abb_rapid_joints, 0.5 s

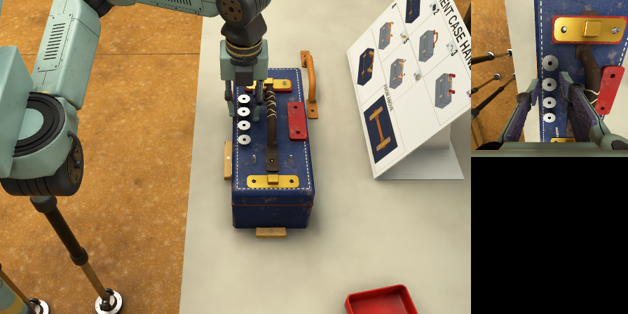R joints -85 108 67 117 64 101 -124, 583 140 956, 0 0 -100, 100 -8 0, 33. Torso joints 577. Base. Camera 521 -524 1639, 4 62 -78, 100 -8 -1
MoveAbsJ [-84.5,107.6,67.1,117.2,63.7,101.2,-124.2], vmax, fine, tool0;
g_MoveTo 32.8;
Set_torso [576.7];
Set_base [0.0,0.0,0.0];

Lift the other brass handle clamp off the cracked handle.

MoveAbsJ [-84.2,109.2,65.2,114.6,61.7,102.9,-123.3], vmax, fine, tool0;
g_MoveTo 28.8;
Set_base [0.0,0.1,0.0];
